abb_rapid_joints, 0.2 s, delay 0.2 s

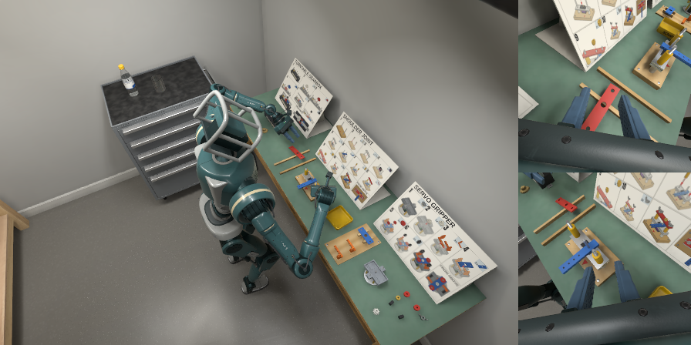R joints 19 47 -14 128 -107 78 -15, 419 -162 150, 36 61 -70, 86 -51 0, 30. L joints 85 70 -104 108 -57 30 -50, 481 206 114, 36 -70 -62, -88 -47 2, 42. Torso joints 424. Base. Camera -142 -837 1427, 21 56 -80, 90 -43 -6
T_ROB_R: MoveAbsJ [18.8,46.7,-13.6,127.7,-106.8,77.6,-15.2], vmax, fine, tool0;
T_ROB_R: g_MoveTo 29.6;
T_ROB_L: MoveAbsJ [85.2,70.4,-104.0,107.7,-57.5,30.0,-50.2], vmax, fine, tool0;
T_ROB_L: g_MoveTo 42.1;
Set_torso [423.7];
Set_base [0.0,0.0,0.0];

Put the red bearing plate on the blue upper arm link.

T_ROB_R: MoveAbsJ [2.9,56.0,3.9,125.5,-93.8,74.7,-27.8], vmax, fine, tool0;
T_ROB_L: MoveAbsJ [69.3,60.4,-90.1,88.9,-42.0,50.3,-83.6], vmax, fine, tool0;
T_ROB_L: g_MoveTo 42.7;
Set_base [-0.2,-0.1,0.0];
